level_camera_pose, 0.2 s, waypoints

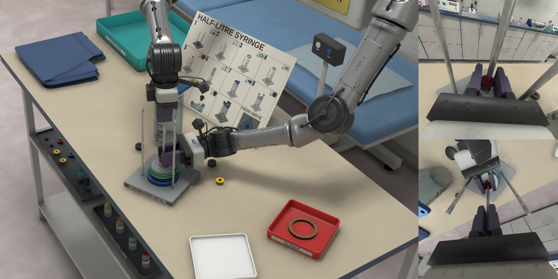R -59 964 1401, 0 100 0, 20 0 -98, 7. L -57 1097 1402, -94 5 -33, -33 0 94, 25. Base. Camera 1191, 4 59 80, 100 -6 0
R485741600500600500520500402007 L486774601406505467467500594025 B500500500

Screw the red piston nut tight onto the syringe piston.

R486744601500600500520500402000 L486774601403505475475500597012
